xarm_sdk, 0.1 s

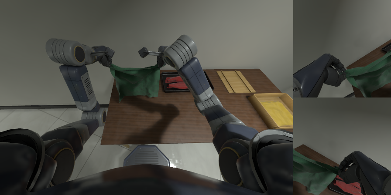R 518 -66 340, 25 7 -96, 97 -3 25, 1, tips 16 42 122, 21 56 124, 4 59 124, -13 55 122, -27 58 110. L 519 193 339, 25 -7 -97, -97 -2 -25, 0, tips 16 -42 122, 21 -56 124, 4 -58 124, -12 -55 121, -28 -56 110. Base. Head 0 57. Camera 104 0 672, 54 0 -84, 0 -100 0
right.set_servo_cartesian([517.6, -65.8, 339.6, 165.3, -4.3, 89.4])
right.set_gripper_position(7)
right.move_thumb(15.7, 41.9, 122.0)
right.move_index(21.3, 55.9, 124.0)
right.move_middle(3.9, 59.4, 124.2)
right.move_ring(-12.6, 55.4, 121.6)
right.move_little(-27.2, 57.6, 109.6)
left.set_servo_cartesian([518.7, 193.2, 339.3, -165.4, -4.2, -90.0])
left.set_gripper_position(0)
left.move_thumb(15.8, -42.0, 121.6)
left.move_index(20.8, -56.1, 124.0)
left.move_middle(4.3, -57.8, 123.9)
left.move_ring(-12.1, -54.7, 121.5)
left.move_little(-27.6, -56.1, 109.6)
base.move(0.0, 0.0, 0.0)
head.move(0.1, 57.2)

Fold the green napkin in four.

right.set_servo_cartesian([510.3, -67.5, 358.1, 163.9, -4.3, 90.5])
right.set_gripper_position(0)
right.move_thumb(16.4, 45.9, 120.5)
right.move_index(21.1, 53.6, 123.2)
right.move_middle(3.9, 59.1, 124.0)
right.move_little(-27.3, 57.5, 109.6)
left.set_servo_cartesian([512.4, 192.4, 357.8, -163.9, -4.2, -91.1])
left.set_gripper_position(4)
left.move_thumb(15.7, -44.1, 120.9)
left.move_index(20.4, -53.6, 123.1)
left.move_middle(4.3, -57.9, 124.0)
left.move_ring(-12.1, -55.2, 121.5)
left.move_little(-27.5, -56.0, 109.6)
base.move(0.0, -0.3, 0.0)
